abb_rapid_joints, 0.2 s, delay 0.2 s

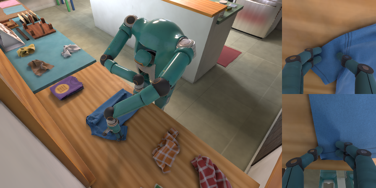R joints 70 10 -77 99 -117 91 5, 274 96 800, -2 1 -100, 9 -100 -1, 30, tips 0 -24 146, 12 23 147, -12 23 147. L joints 89 36 -104 60 -74 60 -47, 565 178 798, 1 0 -100, 8 -100 0, 35, tips 0 26 146, 12 -25 147, -12 -26 147. Torso joints 487. Base. Camera 806 661 1761, -46 -48 -74, -72 70 0
T_ROB_R: MoveAbsJ [69.7,10.1,-77.0,98.9,-117.5,91.3,4.9], vmax, fine, tool0;
T_ROB_R: g_MoveTo 30.1;
T_ROB_R: Set_thumb [0.0,-24.1,145.8];
T_ROB_R: Set_index [11.5,23.4,146.9];
T_ROB_R: Set_middle [-11.5,23.0,147.2];
T_ROB_L: MoveAbsJ [89.0,36.2,-104.4,59.8,-74.1,60.4,-47.4], vmax, fine, tool0;
T_ROB_L: g_MoveTo 34.9;
T_ROB_L: Set_thumb [0.0,26.5,145.6];
T_ROB_L: Set_index [11.5,-25.4,146.8];
T_ROB_L: Set_middle [-11.5,-25.5,146.7];
Set_torso [486.8];
Set_base [0.0,0.0,0.0];

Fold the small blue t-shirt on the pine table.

T_ROB_R: MoveAbsJ [69.6,10.0,-77.3,98.6,-117.8,91.0,4.8], vmax, fine, tool0;
T_ROB_R: g_MoveTo 22.1;
T_ROB_R: Set_thumb [0.0,-18.1,143.8];
T_ROB_R: Set_index [11.5,19.2,145.7];
T_ROB_R: Set_middle [-11.5,17.9,145.1];
T_ROB_L: MoveAbsJ [88.7,35.7,-104.4,59.1,-74.1,60.3,-47.6], vmax, fine, tool0;
T_ROB_L: g_MoveTo 26.1;
T_ROB_L: Set_thumb [0.0,19.2,144.4];
T_ROB_L: Set_index [11.5,-20.4,145.8];
T_ROB_L: Set_middle [-11.5,-20.8,145.5];
